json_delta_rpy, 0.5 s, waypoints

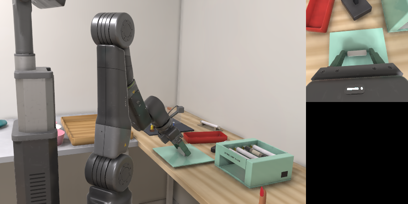R 393 155 33, 61 2 -79, 3 -100 0, 76. Base. Camera -157 -910 480, 36 91 -21, 93 -36 3

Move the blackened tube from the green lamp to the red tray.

{"arm": {"position": {"x": 35.9, "y": -36.7, "z": 54.2}, "rotation": {"roll": 2.3, "pitch": -1.1, "yaw": -19.0}, "grip": 0.60}, "base": {"forward": -0.2, "left": 0.0, "turn_left": 0.0}}
